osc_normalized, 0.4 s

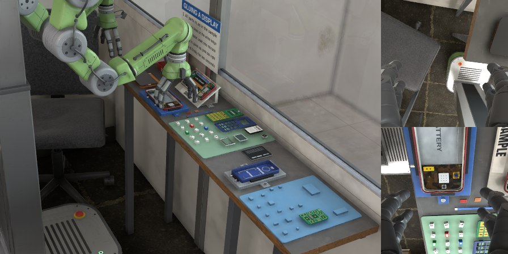R 425 -162 51, 0 -2 -100, 100 -1 0, 109, tips 18 -61 147, 18 63 147, -18 63 147, -18 -63 147. L 352 314 79, 0 0 -100, 12 -99 0, 126, tips 18 74 147, 18 -74 147, -18 -74 147, -18 74 147. Base. Camera -406 -1742 961, 43 76 -49, 88 -47 5

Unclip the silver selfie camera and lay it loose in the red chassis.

[-0.005, 0.004, -0.026, 0.017, 0.001, 0.001, -0.35, 0.000, 0.040, 0.001, 0.000, -0.087, 0.001, 0.000, -0.087, 0.001, 0.000, 0.085, 0.001, 0.000, 0.000, 0.000, 0.000, 0.000, 0.000, -1.00, 0.000, 0.000, 0.000, 0.000, 0.000, 0.000, 0.000, 0.000, 0.000, 0.000, 0.000, 0.000, 0.000, 0.000, 0.000]
